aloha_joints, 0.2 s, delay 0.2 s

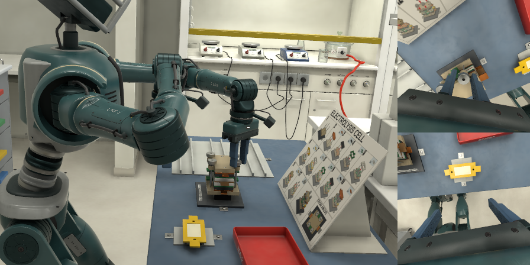R joints 94 61 -69 144 111 -103 86, 256 -202 216, -1 0 -100, 0 -100 0, 110. L joints 87 10 -86 77 -93 92 -164, 493 -6 124, 0 0 -100, -78 -62 0, 33. Torso joints 380. Base. Camera 128 -1343 619, 17 94 -29, 99 -16 5
[1.521, 0.174, -1.507, 1.352, -1.631, 1.613, -2.863, 0.30, 1.634, 1.060, -1.204, 2.510, 1.944, -1.793, 1.498, 1.00, 0.380, 0.000, 0.000, 0.000]

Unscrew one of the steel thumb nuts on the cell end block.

[1.521, 0.174, -1.506, 1.350, -1.631, 1.613, -2.842, 0.00, 1.634, 1.060, -1.204, 2.509, 1.944, -1.793, 1.498, 1.00, 0.380, 0.000, 0.000, 0.000]
